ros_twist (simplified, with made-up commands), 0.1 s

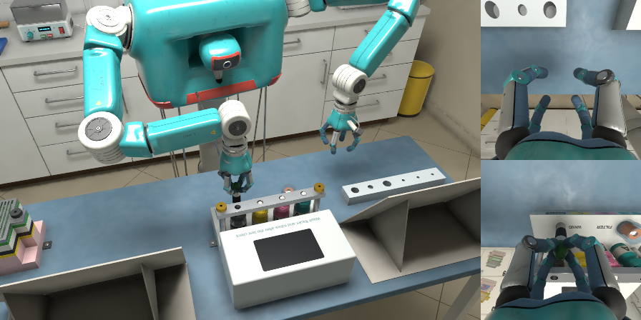R 392 -71 137, 1 -1 -100, 80 59 0, 12, tips 0 -13 120, 13 0 119, 0 13 120, -13 0 120. L 338 279 131, 0 0 -100, 60 -80 0, 55, tips 0 34 123, 34 0 123, 0 -34 123, -34 0 124. Base. Camera 1054 -320 838, -71 28 -65, 39 92 -2

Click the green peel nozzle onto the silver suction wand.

right_twist: {linear: {x: -0.002, y: 0.000, z: -0.020}, angular: {x: 0.00, y: 0.00, z: 0.00}}
right_gripper: {position: 0.000}
right_thumb: {thumb_x: 0.000, thumb_y: -0.092, thumb_z: 0.078}
right_index: {index_x: 0.115, index_y: 0.000, index_z: 0.121}
right_middle: {middle_x: 0.000, middle_y: 0.114, middle_z: 0.121}
right_ring: {ring_x: -0.115, ring_y: 0.000, ring_z: 0.121}
left_twist: {linear: {x: 0.000, y: 0.000, z: 0.000}, angular: {x: 0.00, y: 0.00, z: 0.00}}
left_gripper: {position: 0.055}
left_thumb: {thumb_x: 0.000, thumb_y: 0.000, thumb_z: 0.000}
left_index: {index_x: 0.000, index_y: 0.000, index_z: 0.000}
left_middle: {middle_x: 0.000, middle_y: 0.000, middle_z: 0.000}
left_ring: {ring_x: 0.000, ring_y: 0.000, ring_z: 0.000}
cmd_vel: {linear: {x: 0.000, y: 0.000}, angular: {z: 0.00}}
